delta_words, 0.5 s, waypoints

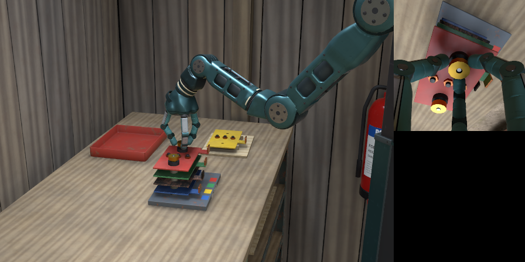R -45 571 1482, 0 100 -1, 94 -1 -34, 29, tips 0 -25 152, 19 11 152, -19 11 152. Base. Camera 1555, 0 34 94, 100 0 0

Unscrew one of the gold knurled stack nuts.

R right 0 cw 5 close 21t500512495i485491492m516490492 B500500500
